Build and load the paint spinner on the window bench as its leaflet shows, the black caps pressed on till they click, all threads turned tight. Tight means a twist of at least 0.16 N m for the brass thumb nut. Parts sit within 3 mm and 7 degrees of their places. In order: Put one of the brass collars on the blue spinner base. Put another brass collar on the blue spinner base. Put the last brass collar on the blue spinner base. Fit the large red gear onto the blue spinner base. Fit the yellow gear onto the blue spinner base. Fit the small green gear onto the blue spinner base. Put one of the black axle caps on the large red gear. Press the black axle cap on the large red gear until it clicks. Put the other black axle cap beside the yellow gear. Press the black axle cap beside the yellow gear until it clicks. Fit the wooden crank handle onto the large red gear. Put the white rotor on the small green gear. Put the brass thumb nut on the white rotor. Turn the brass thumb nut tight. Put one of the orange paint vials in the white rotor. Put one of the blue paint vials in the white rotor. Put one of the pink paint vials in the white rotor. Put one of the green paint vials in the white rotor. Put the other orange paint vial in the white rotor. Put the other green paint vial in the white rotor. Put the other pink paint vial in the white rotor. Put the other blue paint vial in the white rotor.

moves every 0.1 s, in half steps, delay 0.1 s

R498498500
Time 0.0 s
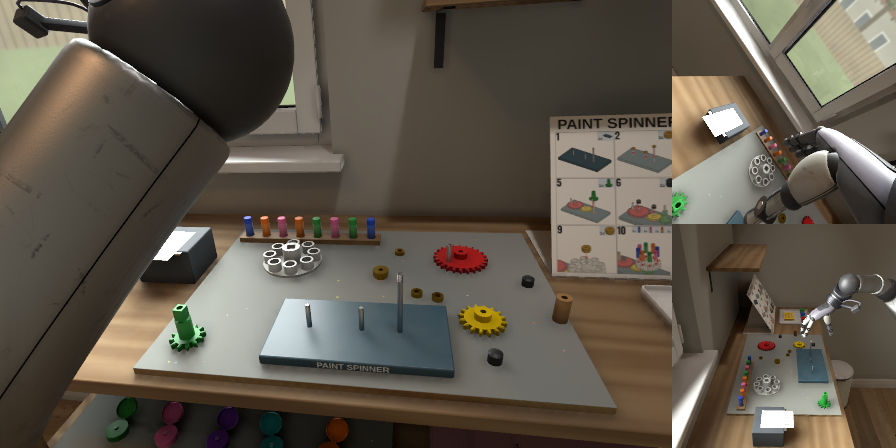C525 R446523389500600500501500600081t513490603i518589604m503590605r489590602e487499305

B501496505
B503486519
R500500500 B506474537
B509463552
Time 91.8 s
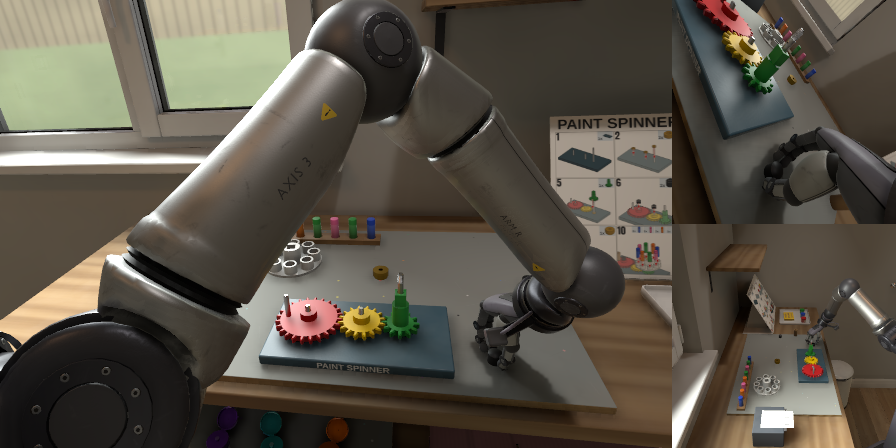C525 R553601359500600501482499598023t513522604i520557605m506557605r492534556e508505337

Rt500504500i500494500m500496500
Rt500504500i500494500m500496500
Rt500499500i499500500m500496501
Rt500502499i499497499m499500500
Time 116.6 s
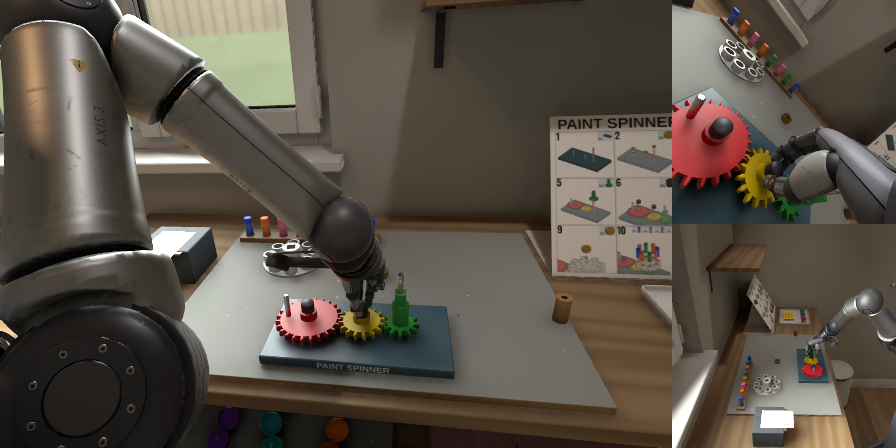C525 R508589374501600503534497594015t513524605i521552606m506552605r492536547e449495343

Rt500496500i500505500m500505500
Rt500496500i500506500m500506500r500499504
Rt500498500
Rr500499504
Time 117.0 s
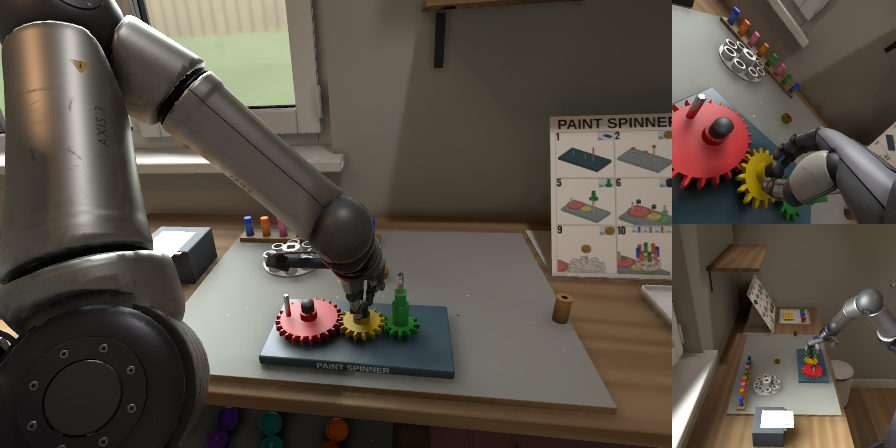C525 R508589374501600503534497594024t513520604i521557605m506557605r492535548e449495343

Ri499501500r500499505
hold
Rr500499503
Rr500500502
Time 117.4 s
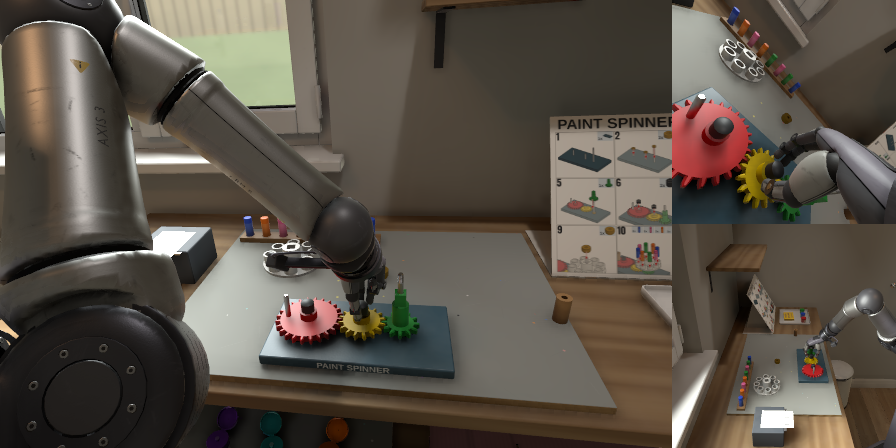C525 R508589374501600503534497594027t513520604i520559605m506559605r492534554e449495343

hold
hold
R498488501498500501500
R498478501495500503500t500503500i500497500m500497500
R500472502t500508499i500496499m500496499r500500499
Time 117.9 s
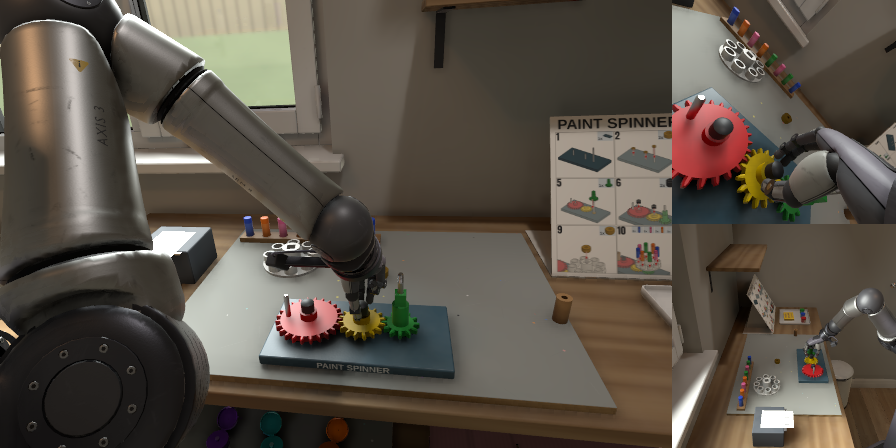C525 R508589374501600502534498594027t513520604i520559605m506559605r492534556e449495343

R500474500t500502500i500497500m500497500r499500500
R500482500498500500500t501509498i500495499m500495499r500500499
Rt500498500i500500501m500500501r500500501
Ri500501500m500501500
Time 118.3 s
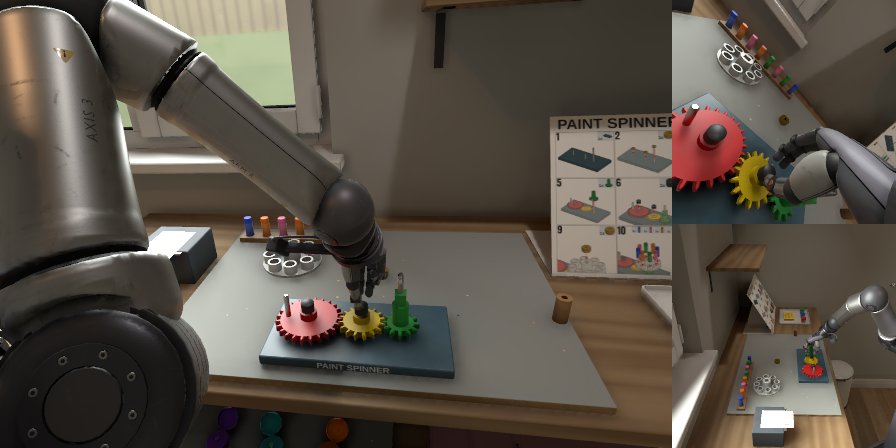C525 R508585374500600501534499594018t513525604i520555605m506555605r491534555e449492339

Rt499500501i500497500m500497500
Ri500494500m500495500
Ri500495500
Rt500504500i500495500m500495500
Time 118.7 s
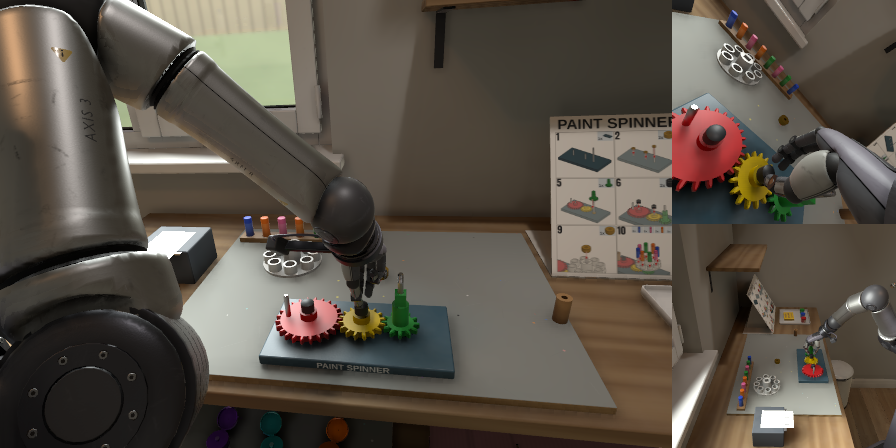C525 R508585374500600500534500594015t513525604i520553605m506553605r492534556e449492339

Rt500501500i500499500m500499500
Rt501508498i500496499m499496499r500500499
Rt500503500i500499500m500499500
Rt501508497i499495498m500496498
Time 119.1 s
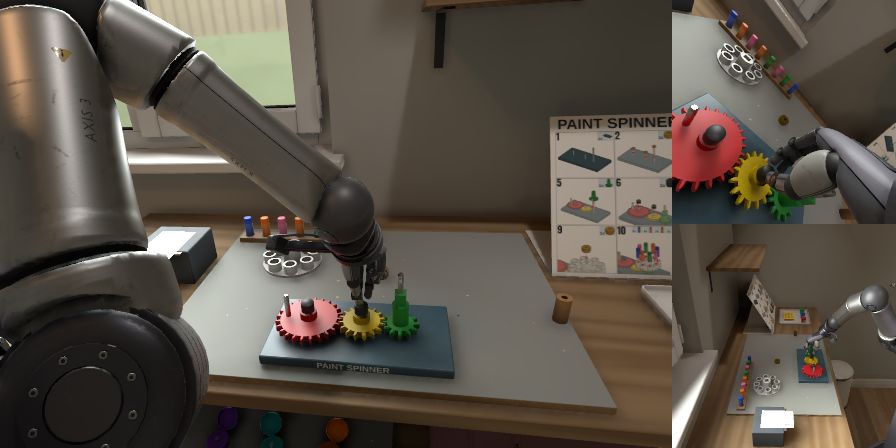C525 R508585374500600500534500594005t513531604i520548605m505548605r492534556e449492339

Rt502516494i498491497m500492496r500500497
R499504498t500501500i500499500m500499500r500500501
R498508500t500505498i500498499m500498499r500500499
R498512500t499494502i501503501m500504502r500500502
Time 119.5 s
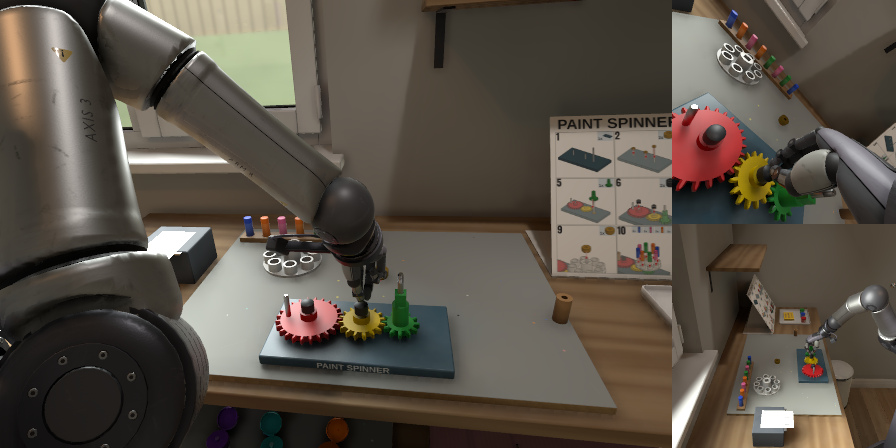C525 R508585374500600500534500594000t513536602i519545605m505544604r492534554e449492339

R498514500
R498516500t499493503r500500501
R499520498t499492503
R498524500t499491503
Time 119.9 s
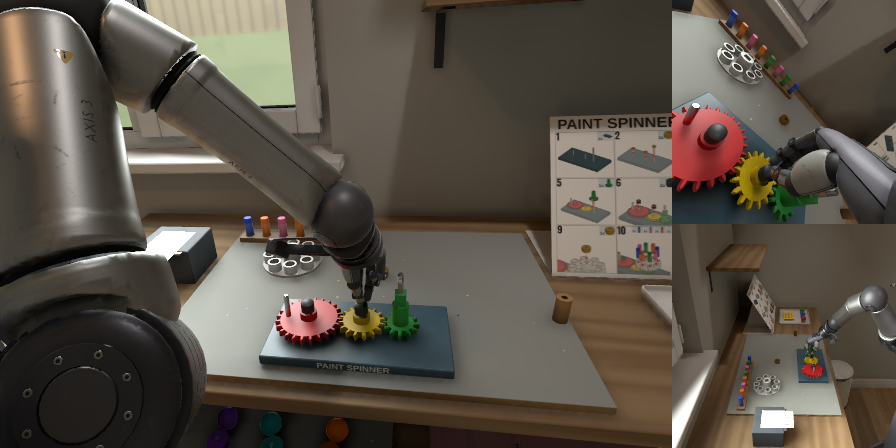C525 R508586374500600501534499594000t513536602i520547605m505547605r492534556e449493340

R498526500t499490503
R500528500t498489503
R500530500
R500532500t498487504
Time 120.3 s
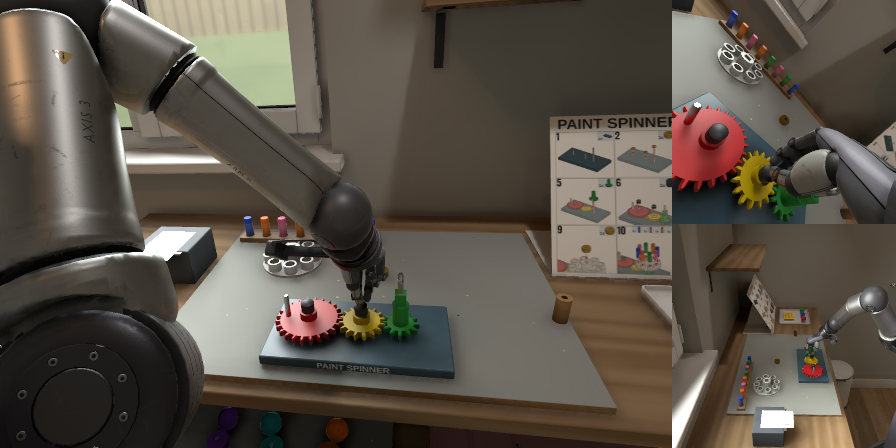C525 R508586374501600502534498594000t513536603i520548605m505548605r492534556e449493341

R500534500t498486504m500500501
Rt498485504
Rt498484504
Rt498483504
Rt497482504
Rt497481504
R504504507500500500500t497480504
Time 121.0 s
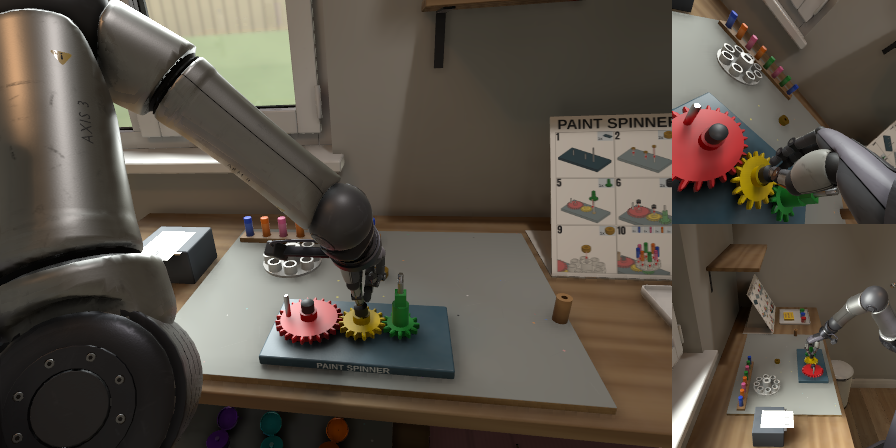C525 R508586374501600502534498594000t513536603i520548605m505548605r492534556e450493341

Rt497479504
Rt497479503
Rt497482502
Rm500500499
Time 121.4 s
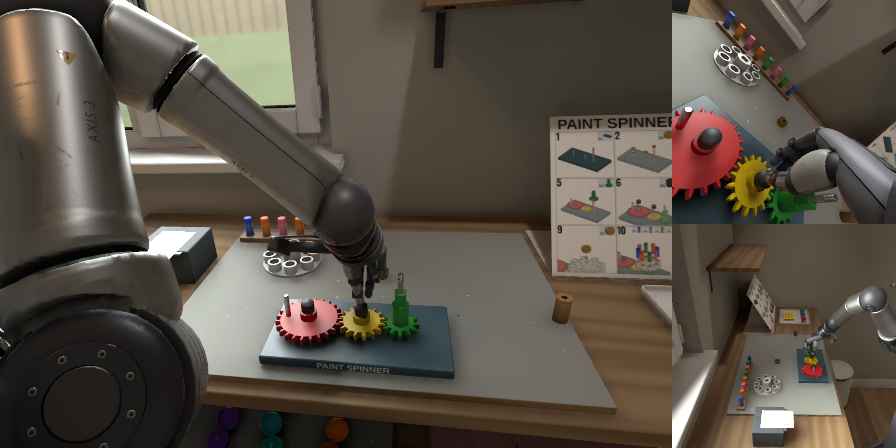C525 R508585375500600502534498594010t512526606i520548605m505548606r492534556e449493340

R499504498500500500500t499496500
R497498497t501511498
R496496493498500500500t502515498
R495494488498500501500t502509498i500504500m500504500
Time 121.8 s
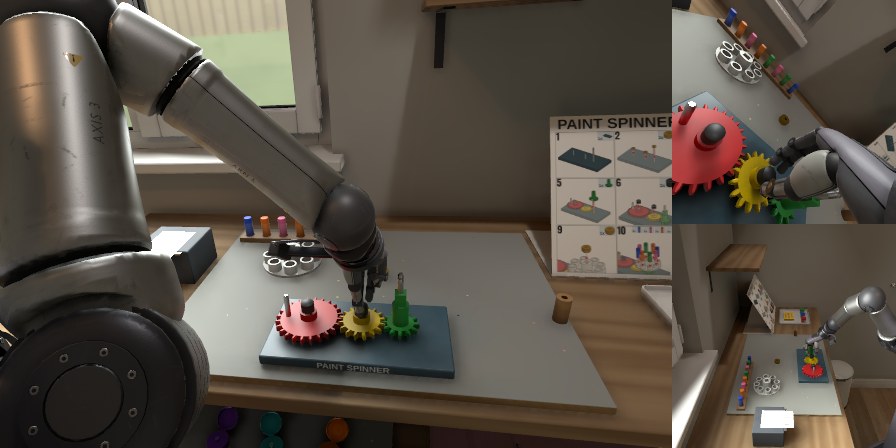C525 R508587375500600502534498594015t511521606i520548605m505548605r492534556e450493341

Rt502497498i500511500m500511500
Rm500511500
R497498497498500500500m500507500
hold
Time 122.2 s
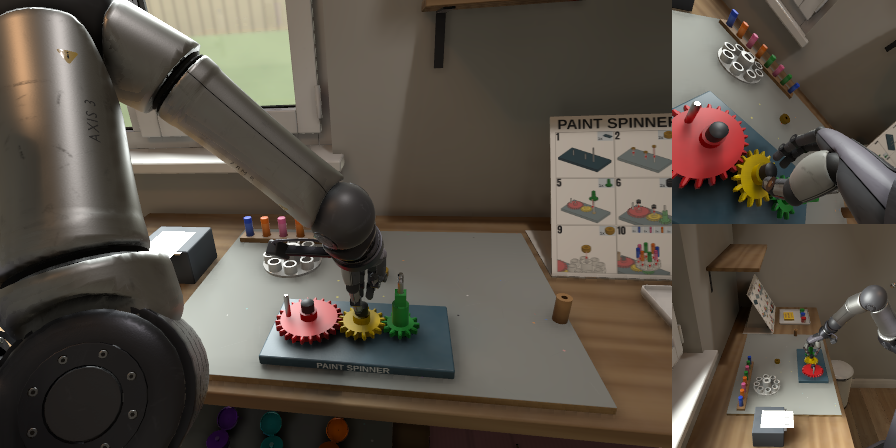C525 R508586373500600501534500594024t513521604i520557605m505558605r492534556e449492340

hold
hold
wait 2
R500506502
R499514504
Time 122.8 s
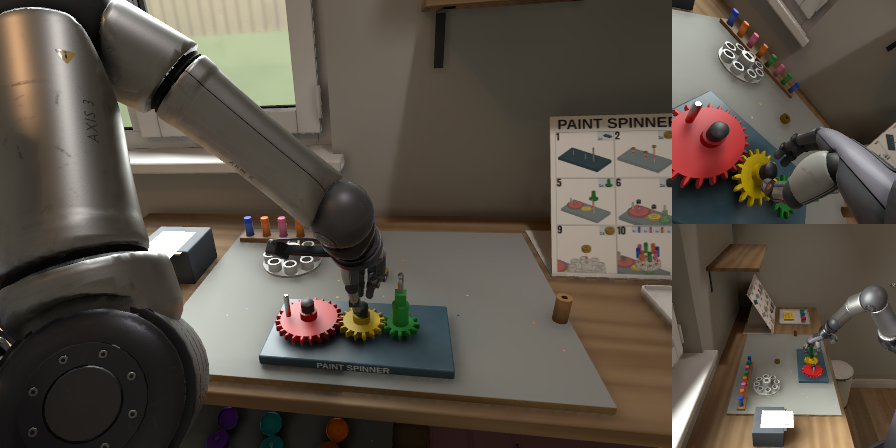C525 R508586373500600500534500594027t513520604i520558605m505559605r492534556e449492340

R499518504t500502500i500499500r500500499
R500518502t499500500i500499500r500499500
R498512500502500500500t500501500r500500499
Rt500501500i500499500m500499500
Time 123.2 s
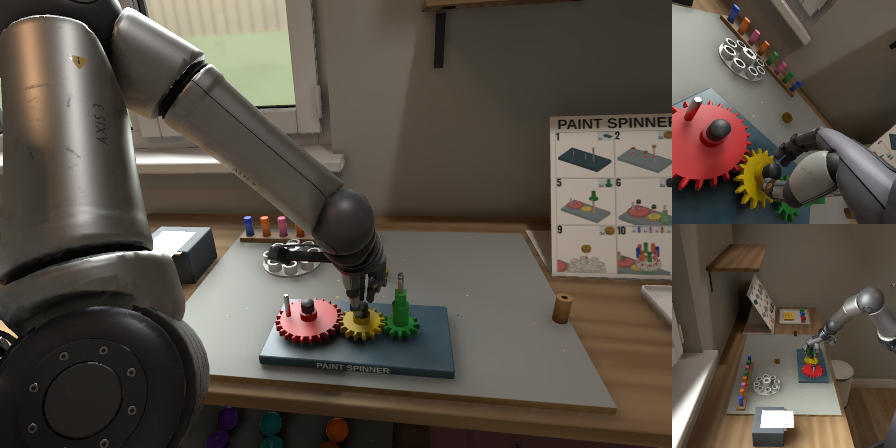C525 R508589374500600500534500594025t513520604i520558605m505559605r492533555e450494342

Rt500500501i500501500r500501500
Rt500503500i500496500m500497500r500500501
Rt500504500i500495500m500496500
Rt500505500m500496500
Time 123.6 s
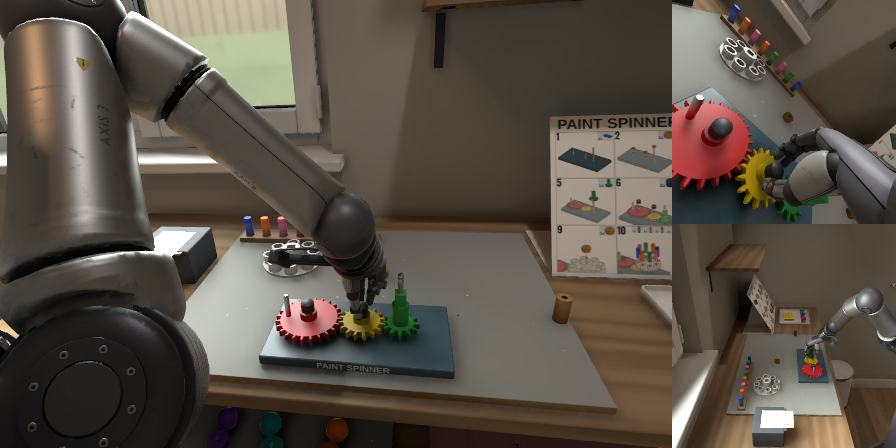C525 R508589374500600501534499594022t513522604i520556605m505557605r492534555e450495343

Rt500504500i500495500m500496500
Rt500499500i500495500m500496500
Ri500495500m500496500
Ri500500499m500496501
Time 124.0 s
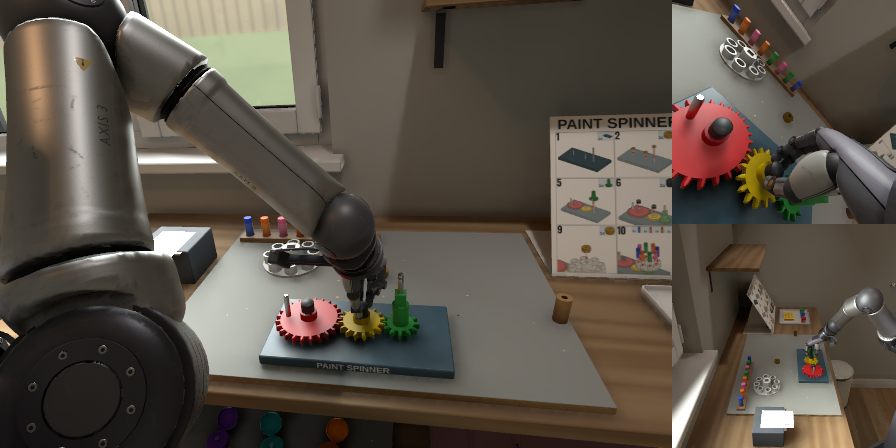C525 R508589374500600501534499594016t513523605i520551606m505552605r492534556e450495343

Rm500495500
Ri500501500m500495500
Rt500504499i500498500m500499499r500500499
hold
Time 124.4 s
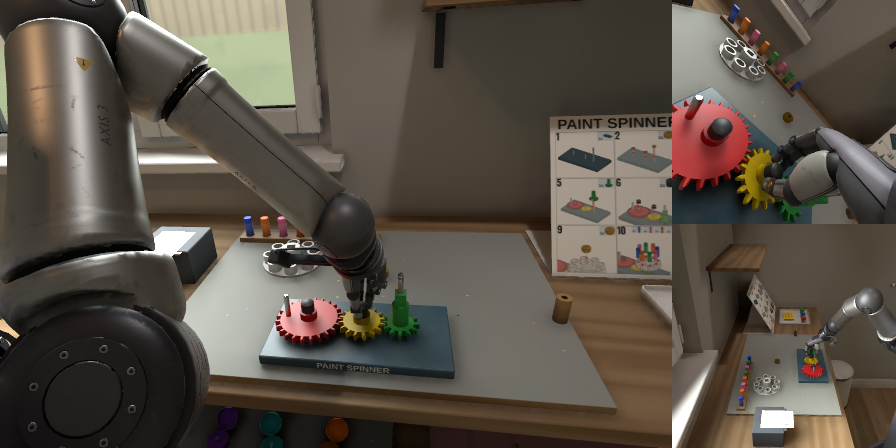C525 R508589374500600501534499594016t513521605i520551605m505549606r492534556e450495343

R499496498r500500498
R498492500
R498490500
R498490500
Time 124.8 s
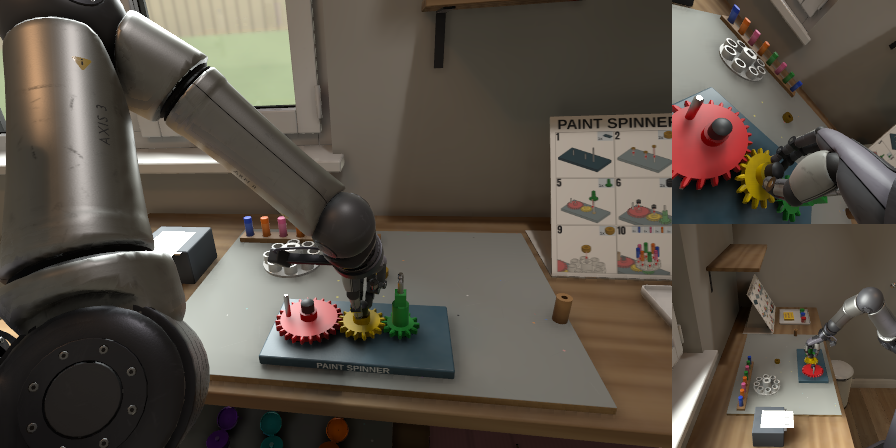C525 R508589374500600501534500594015t513523604i520550605m505550605r492534554e450494342

hold
hold
hold
R498502500t500504500i499498500m500497499
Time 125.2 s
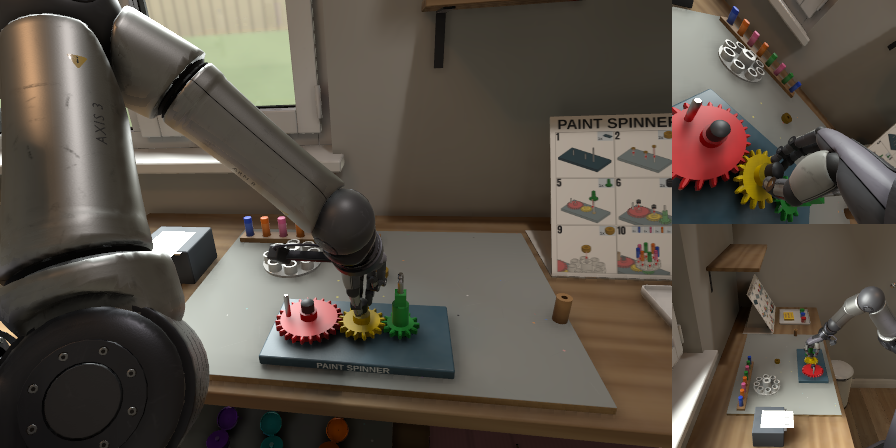C525 R508588374500600501534499594015t513523604i520550605m505550605r492534554e450494342

R498506500t500505499r500500499
Rt500502500i500499500m500499500
R499504498t500499500i500501500m500501500r500500501
Rt500497500i500503500m500503500r500500501
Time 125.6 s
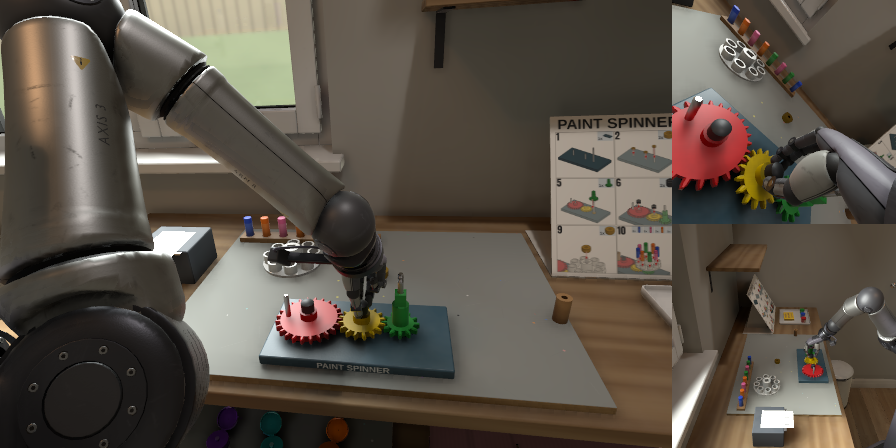C525 R508589374500600501534500594015t513523605i520550606m506550606r492534553e450494342

R499500498t500496500i500504500m500504500
Rt500495500i500505500m500505500
Rt500498500i500506500m500506500
Rt500501500r500500501
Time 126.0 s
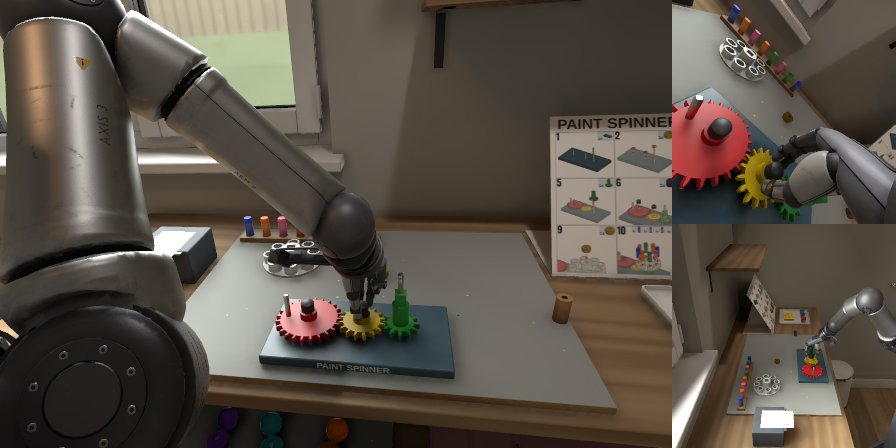C525 R508589374500600501534499594024t512518605i520554606m506555606r492534554e450494343

hold
Rr500500501
Rr500500501
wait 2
R499488498i500501500m500501500
R499478498t500501500i500498500m500499500
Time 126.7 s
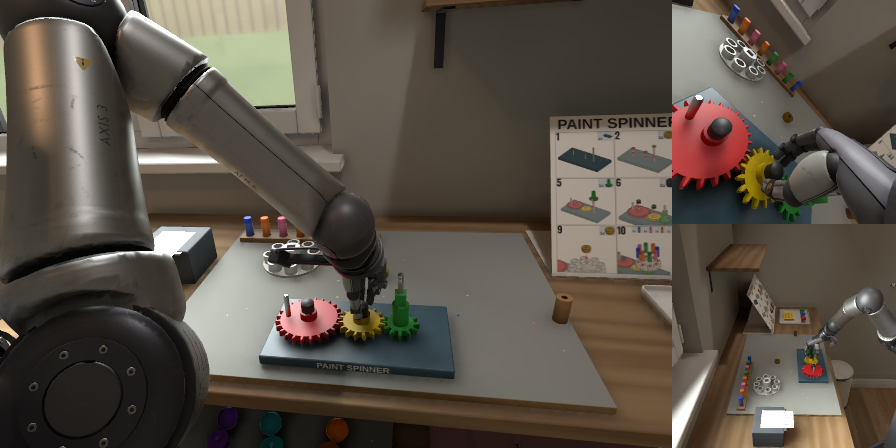C525 R508589374500600501534499594026t513520605i520558606m506558606r492534555e450494343

R499472498t500506499i499496499m500496499
R499476498t500503500i500498500m500497500
R498482500
R498490500t500499500
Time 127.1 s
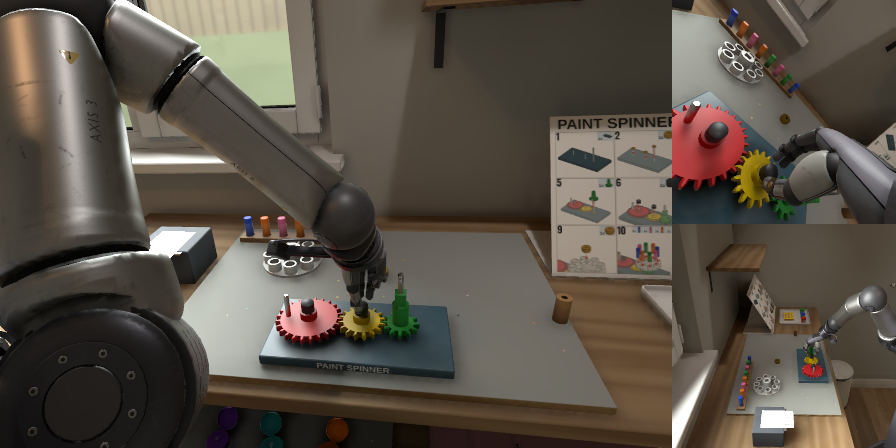C525 R508586374500600501534499594021t513522604i520556605m506556605r492534555e449492340

hold
Rt500504500i500494500m500495500
Rm500494500
Rt500504500i500493499m500494499
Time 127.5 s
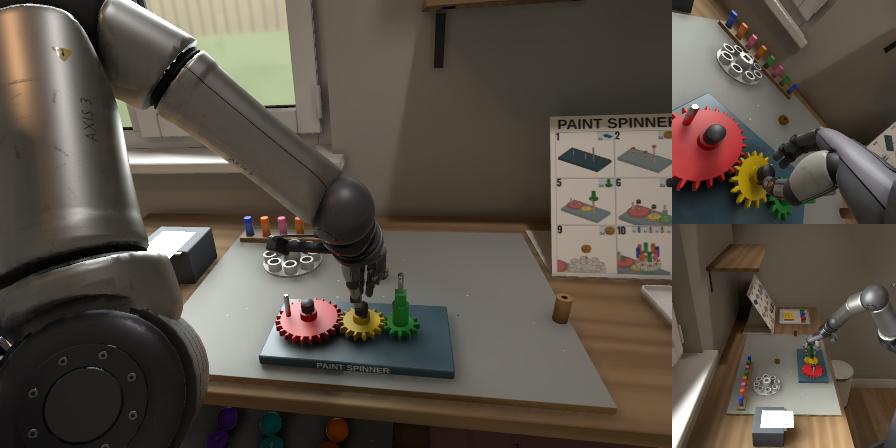C525 R508585374500600501534500594020t513523604i520555606m506555606r492534555e449492339

Rt500505500m500496499
Ri500497500
Rt500507498i499496499m499496499r500500499
Rt500502500i500499500m500499500r500500501
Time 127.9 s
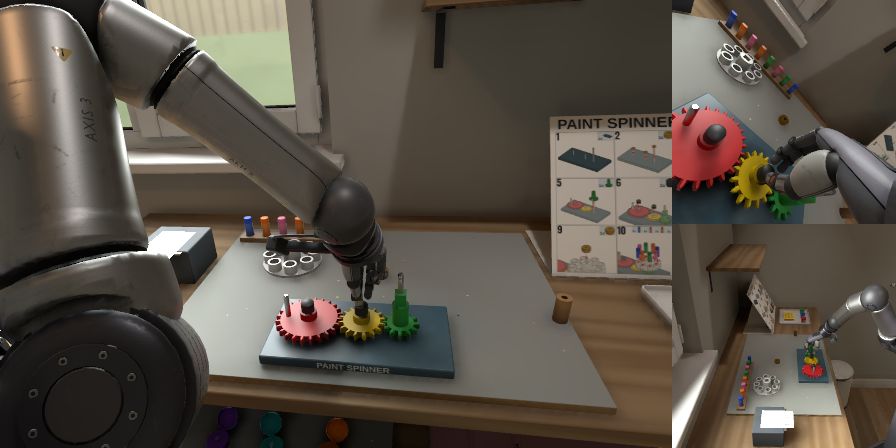C525 R508585374500600501534499594009t513528604i520549605m506549605r492534555e449492339

Rt501508498i499496499m500497499r500500499
R498500500t500499501i500501501m500501501r500500501
R498504500
R498508500
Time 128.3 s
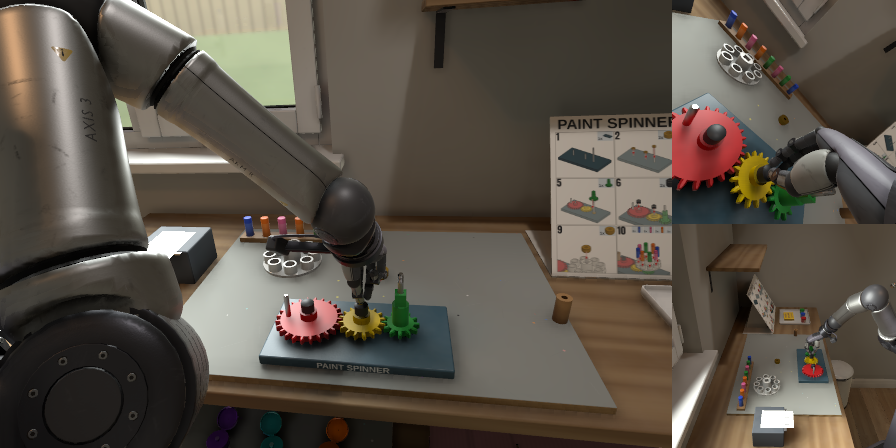C525 R508585374500600501534499594000t513534603i519546605m505546604r492534555e449492339

R498512500
R499514498
R499516498
R498520500
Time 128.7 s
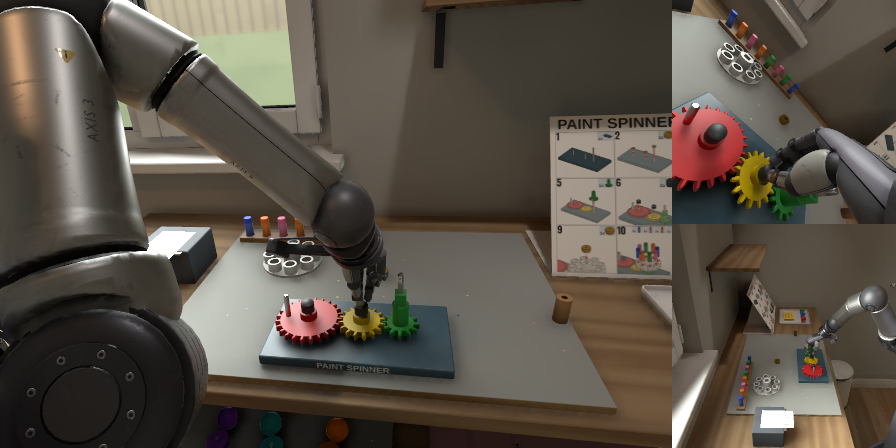C525 R508586374500600501534499594003t513532604i520547606m505548605r492534556e449492340

R498524500t500498501
R498526500
R498528500t500498501
R498528500
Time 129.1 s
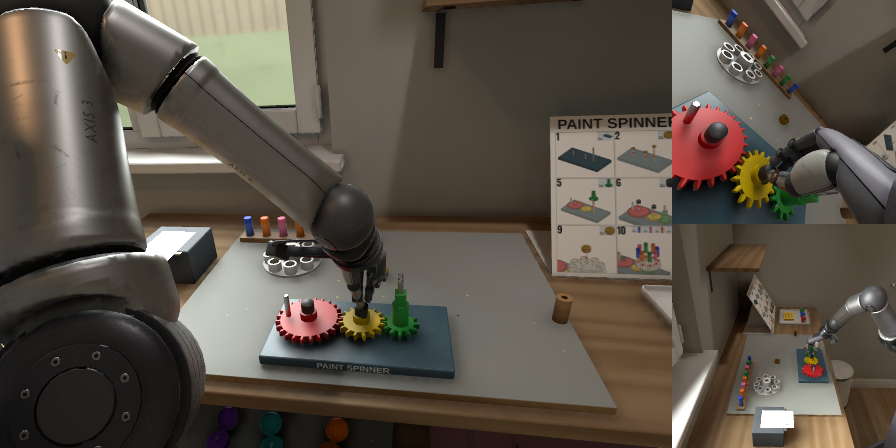C525 R508586374500600502534498594004t512531605i520547606m505548605r492534556e450493341

R498532500t500498500m501500501
R498534500i500501499
hold
hold
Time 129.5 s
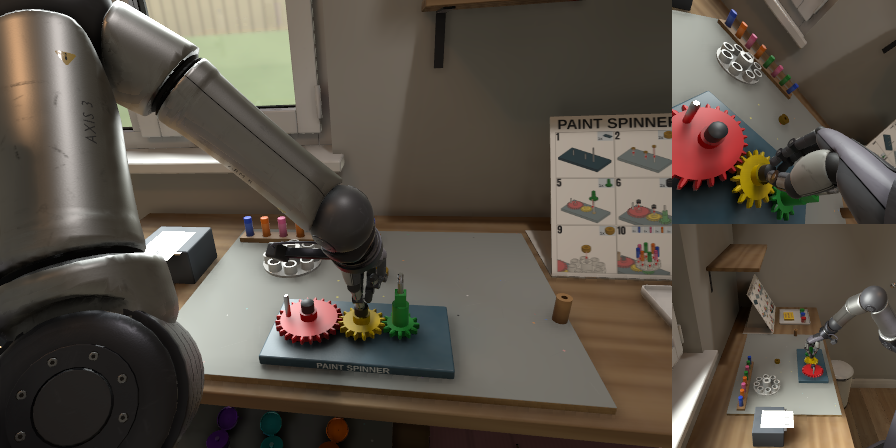C525 R508586374501600502534498594004t512531604i520547606m505548604r492534556e450493341

Rt500503499i500498499m500499500r500500499
Rt501506499i500496500m500498500r500500498
hold
Rr500500498
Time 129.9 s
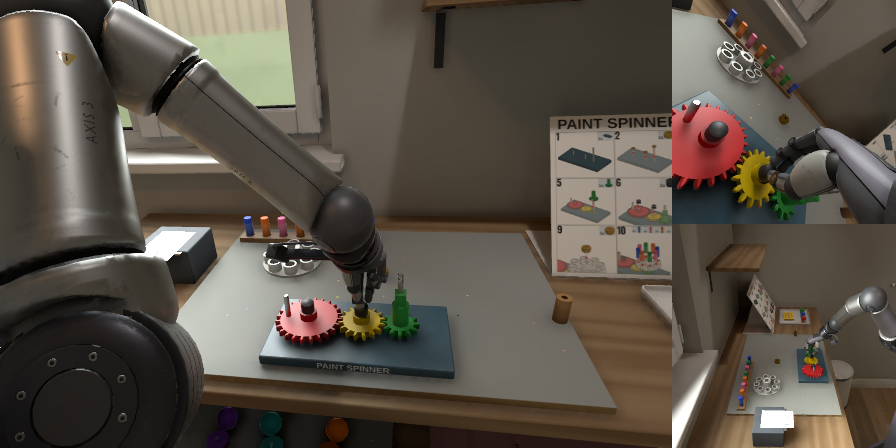C525 R508586374501600502534498594004t513531604i520547605m506549604r492534555e450493341

R498530501
R498522501i499498499r500501498
R498510500
R498500500r500501498
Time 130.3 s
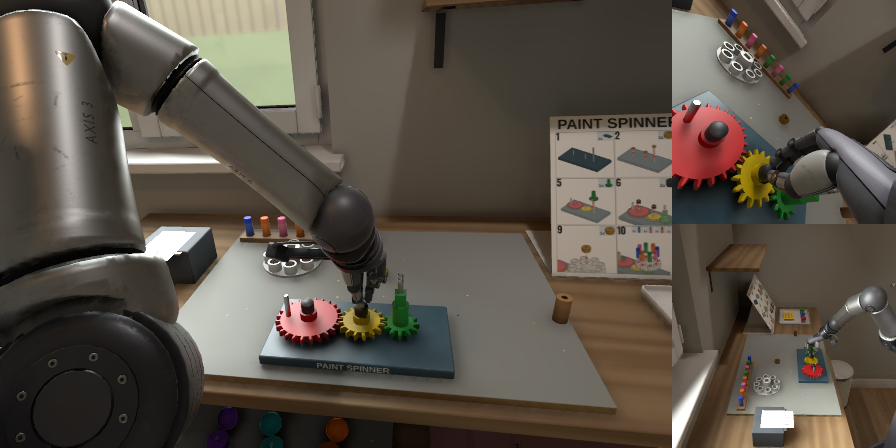C525 R508586374501600502534498594004t513531604i520546605m506549604r492534553e450493341

R498492500
R498490500t500501499i500501500m500501500r500499500
Rt500493500i500508500m500507500r500499503
Rt499487501i501513501m500511501r500499504
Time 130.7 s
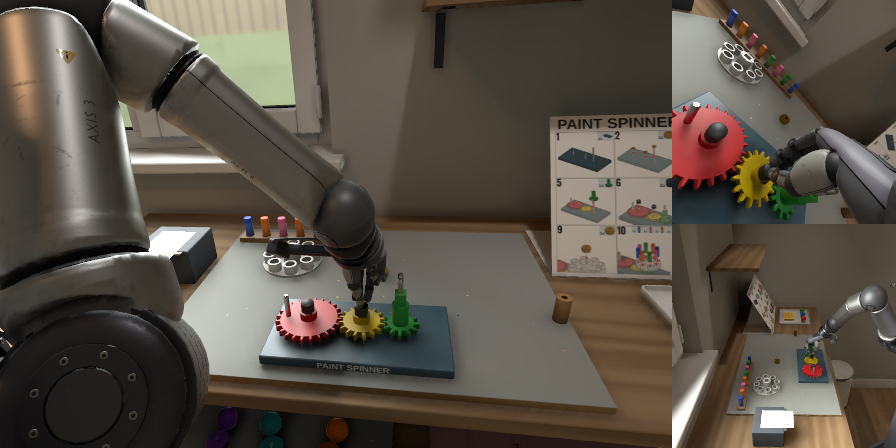C525 R508586374500600501534500594000t513534603i519545605m506547604r492535551e449492340

Rt499488501
hold
Ri500502500
hold
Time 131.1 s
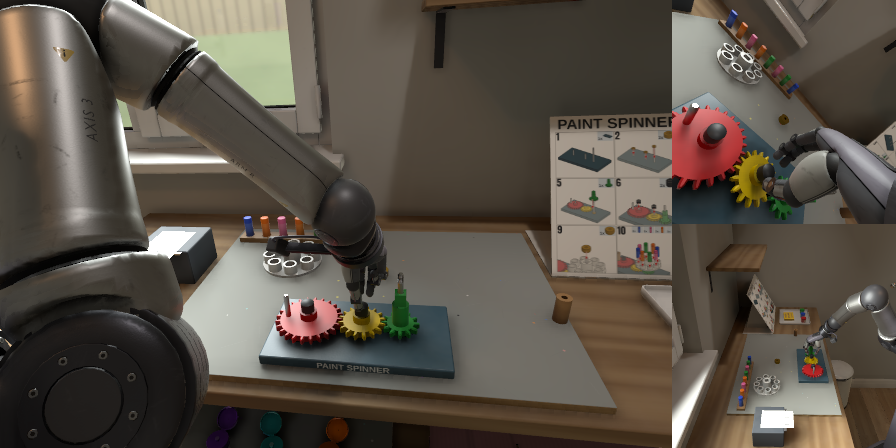C525 R508585374500600501534500594025t512521604i520558606m506558605r492534555e449492339

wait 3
R498510500
R498520501
R498526501
R498522501
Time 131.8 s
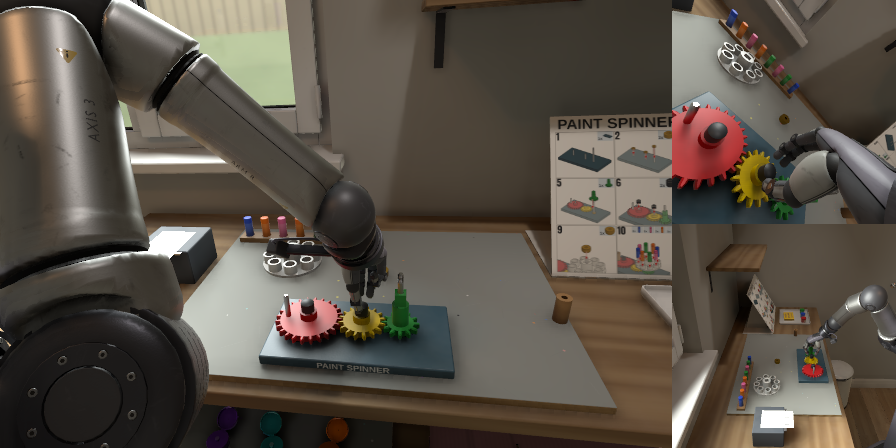C525 R508586374500600501534499594025t512521604i520558606m506558605r492534555e450493340

hold
hold
hold
Rt500504500i500495500m500495500
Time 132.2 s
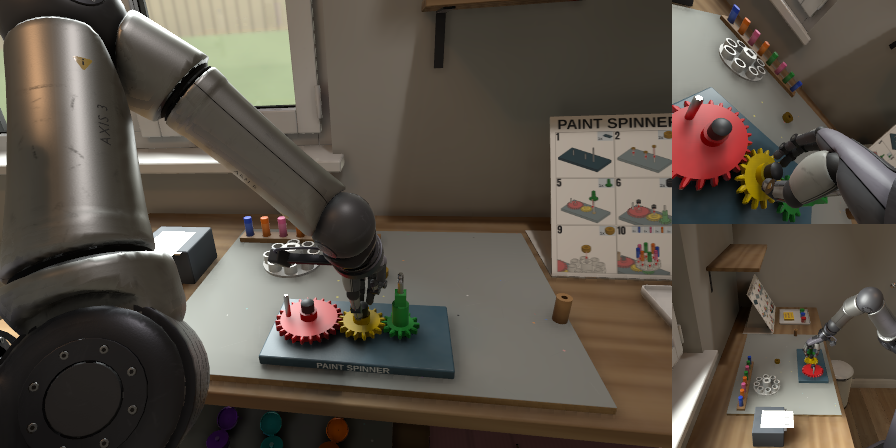C525 R508589374500600501534499594025t512521604i520558606m506558605r492534555e450494342

Rt500505500i500494500
Ri500494500m500495500
Rt500499500i500494500m500494500
Ri500494500m500494500
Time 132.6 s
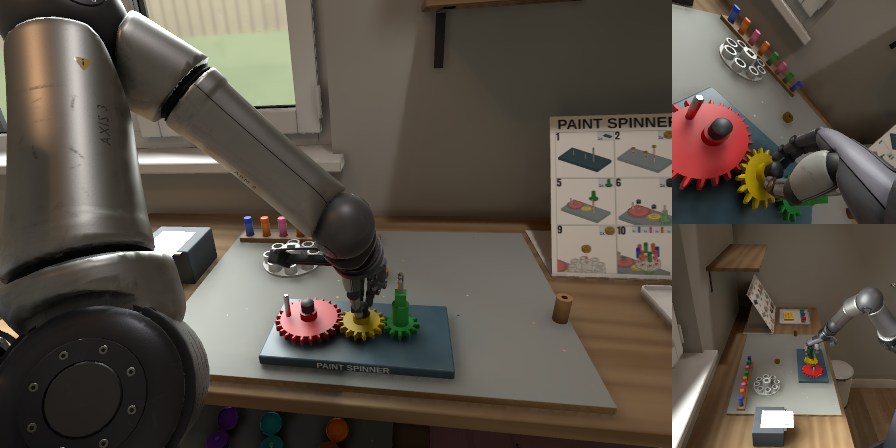C525 R508589374500600501534500594018t512523605i520553606m506554605r492534555e450494343

R498500500m500494500
Rt501504499i499498499m500499499
Rr500500499
hold
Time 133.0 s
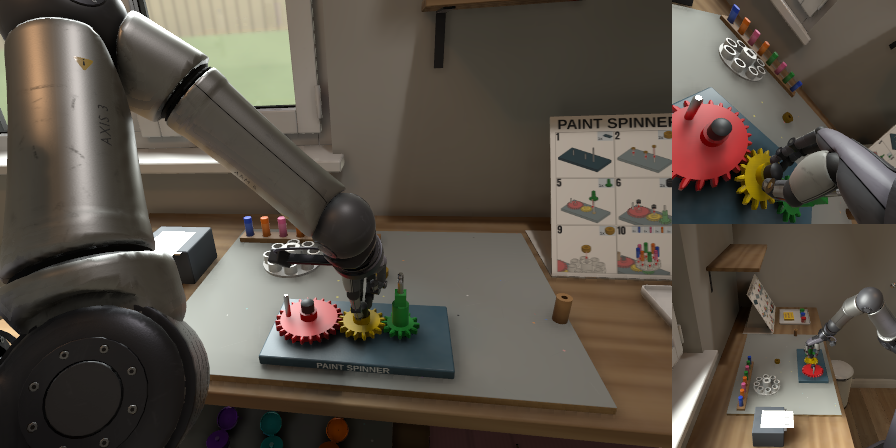C525 R508589374500600501534499594016t512521605i520549606m506549606r492534555e450494343

R499496498t500503500r500500498
R498492500
R498490500
R498490500
